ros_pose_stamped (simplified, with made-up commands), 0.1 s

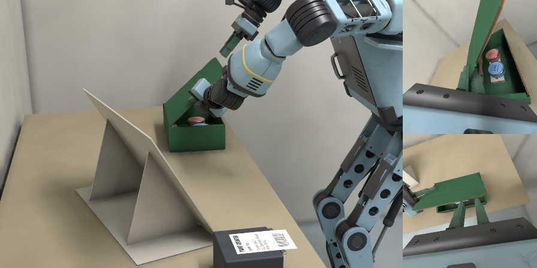R 461 -54 254, 62 -2 -78, -2 -100 1, 24. L 578 95 143, 33 -88 -33, -67 2 -74, 7. Base. Camera 789 1881 671, -12 -94 -33, -99 13 -1
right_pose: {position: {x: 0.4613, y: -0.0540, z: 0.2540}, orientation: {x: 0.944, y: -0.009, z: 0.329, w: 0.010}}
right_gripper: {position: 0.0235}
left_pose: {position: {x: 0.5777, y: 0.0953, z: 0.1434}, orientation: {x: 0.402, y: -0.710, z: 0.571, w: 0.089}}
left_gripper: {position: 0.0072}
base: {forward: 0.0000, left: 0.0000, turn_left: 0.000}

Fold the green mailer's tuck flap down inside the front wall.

right_pose: {position: {x: 0.4821, y: -0.0112, z: 0.2791}, orientation: {x: 0.969, y: -0.009, z: 0.246, w: 0.006}}
left_pose: {position: {x: 0.5777, y: 0.0957, z: 0.1420}, orientation: {x: 0.404, y: -0.707, z: 0.573, w: 0.091}}
left_gripper: {position: 0.0003}
base: {forward: -0.0002, left: 0.0000, turn_left: 0.000}
